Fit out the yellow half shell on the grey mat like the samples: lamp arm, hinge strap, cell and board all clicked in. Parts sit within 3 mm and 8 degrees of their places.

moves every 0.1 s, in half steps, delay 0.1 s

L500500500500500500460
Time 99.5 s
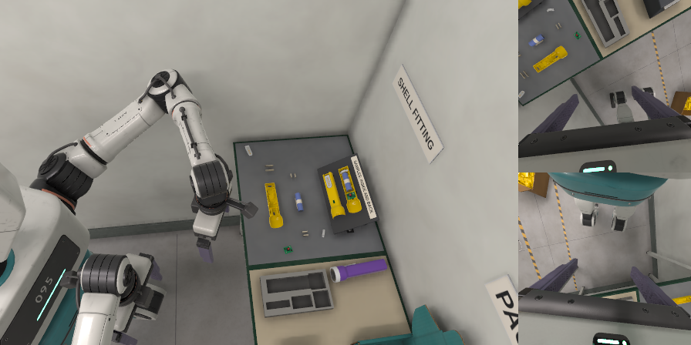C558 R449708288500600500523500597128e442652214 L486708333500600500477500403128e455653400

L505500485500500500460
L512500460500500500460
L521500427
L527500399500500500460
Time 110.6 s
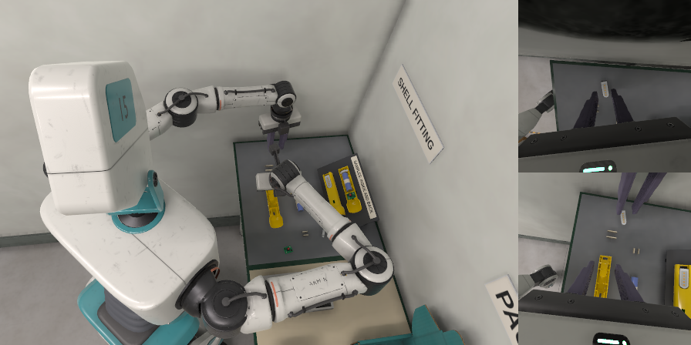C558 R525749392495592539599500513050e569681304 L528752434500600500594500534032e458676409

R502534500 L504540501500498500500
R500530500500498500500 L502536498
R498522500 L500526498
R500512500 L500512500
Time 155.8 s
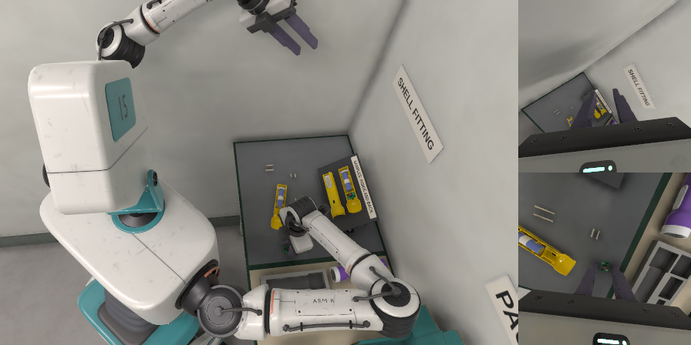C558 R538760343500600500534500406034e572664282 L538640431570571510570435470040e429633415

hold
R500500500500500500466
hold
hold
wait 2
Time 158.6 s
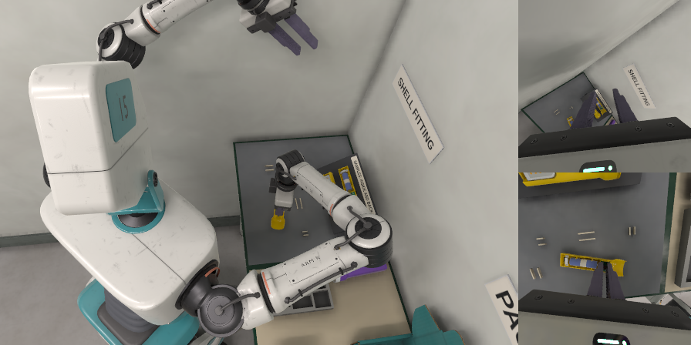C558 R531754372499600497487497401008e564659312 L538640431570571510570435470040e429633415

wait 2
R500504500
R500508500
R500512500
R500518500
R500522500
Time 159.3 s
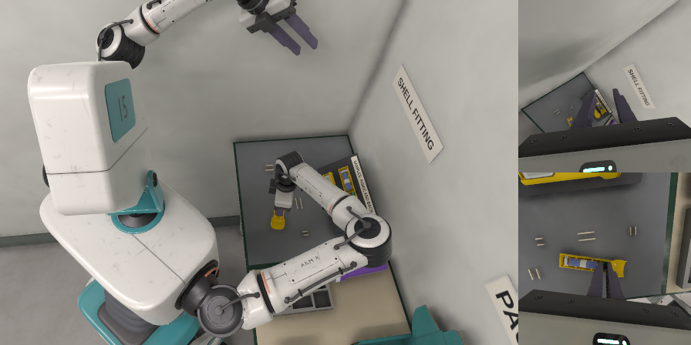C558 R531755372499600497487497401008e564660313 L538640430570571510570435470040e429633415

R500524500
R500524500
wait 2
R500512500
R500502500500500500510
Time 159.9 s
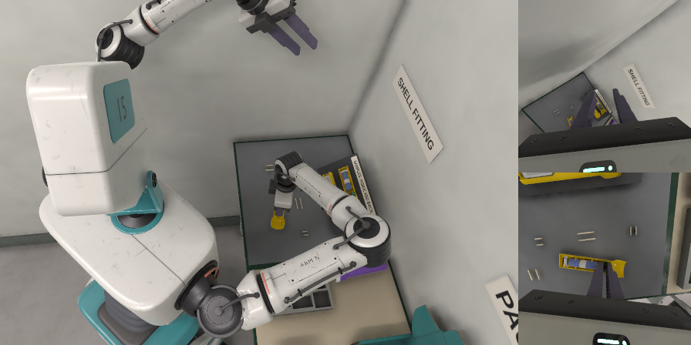C558 R531755372500600497487497401008e564660313 L538640430570571510570435470040e429633415

R500500500500500500507
hold
R500500500
R500496500
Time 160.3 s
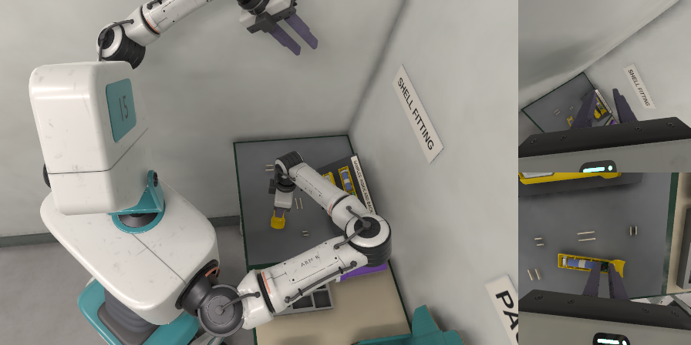C558 R531755372500600497487497401015e564660313 L538640431570571510570435470040e429634415

R500478498
R497454495500500500540
R490432480500500500540
R483420464500500500540
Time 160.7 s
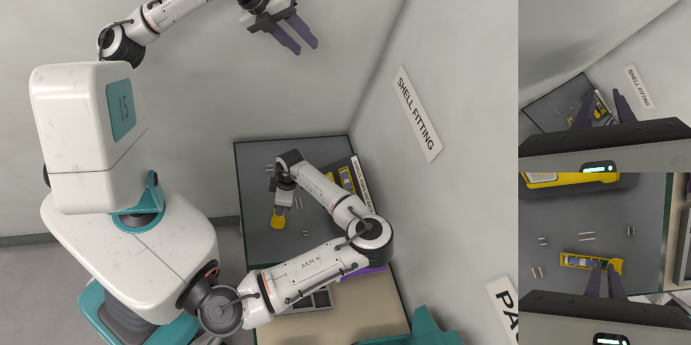C558 R531750372500600497487497401015e564658311 L538640431570571510570435470040e429633415

R478420448500500500540
R473426441500500500525e498456449
R476442446
R483460462
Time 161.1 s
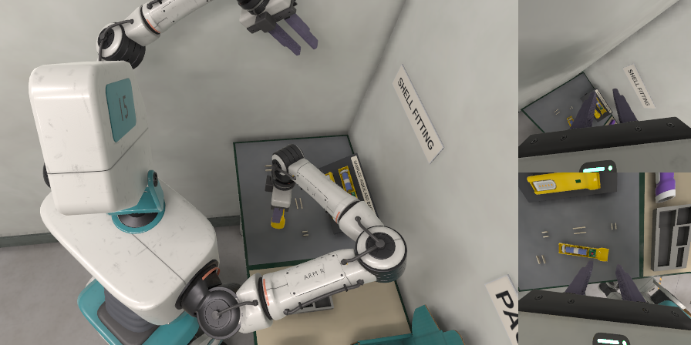C558 R526733362500600498487498401055e565649301 L538640431570571510570435470040e429633415

R492480480
hold
hold
R500502500
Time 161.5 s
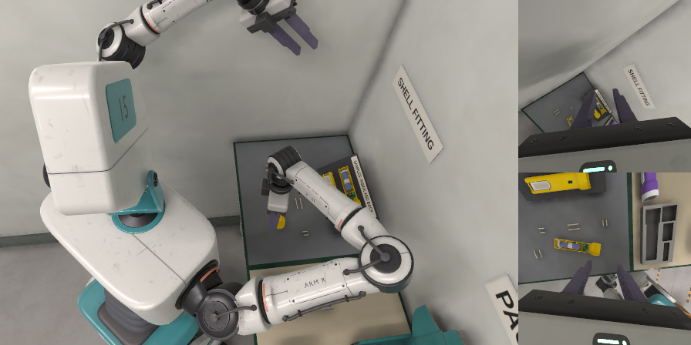C558 R524728356500600498487498401061e565646296 L538640431570571510570435470040e429633415

hold
hold
hold
hold
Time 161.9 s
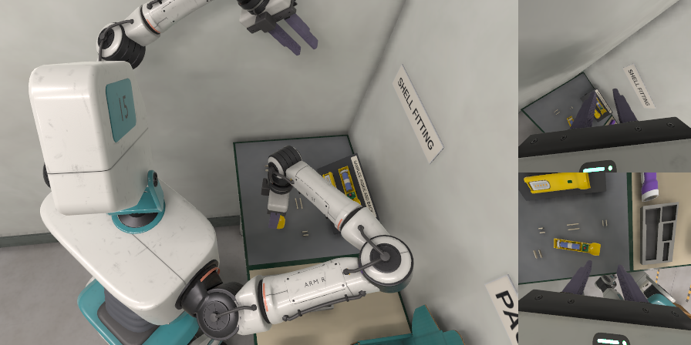C558 R524728356500600498487498401061e565646296 L538640431570571510570435470040e429633415

hold
hold
hold
hold
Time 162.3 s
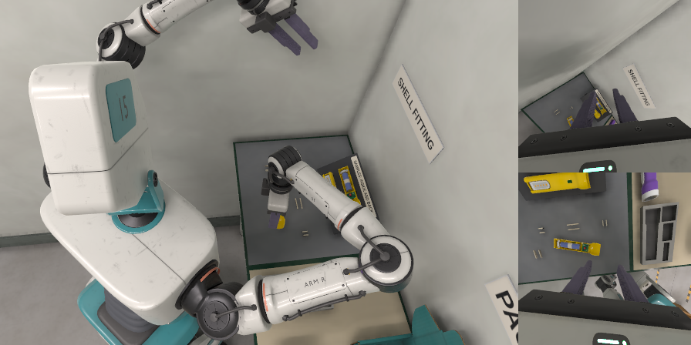C558 R524728356500600498487498401061e565646296 L538640431570571510570435470040e429633415

done
